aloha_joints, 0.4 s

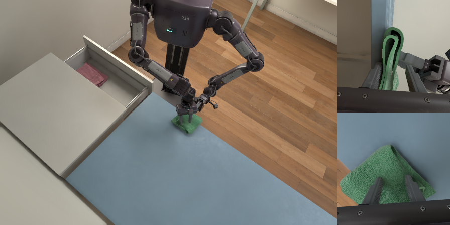R joints 64 -10 -80 62 -70 -42 120, 489 183 809, 31 16 -94, 47 -88 0, 44. L joints 14 60 -92 99 68 9 141, 422 213 799, 93 -37 0, 0 0 100, 46. Torso joints 700. Base. Camera 1100 140 1940, -49 -5 -87, -26 96 9
[0.238, 1.042, -1.607, 1.733, 1.185, 0.152, 2.458, 0.42, 1.113, -0.183, -1.394, 1.085, -1.222, -0.735, 2.096, 0.40, 0.700, 0.000, 0.000, 0.000]

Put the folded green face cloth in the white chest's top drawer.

[0.239, 1.042, -1.607, 1.733, 1.184, 0.152, 2.458, 0.42, 1.101, -0.208, -1.389, 1.080, -1.253, -0.744, 2.126, 0.40, 0.700, 0.000, 0.000, 0.000]
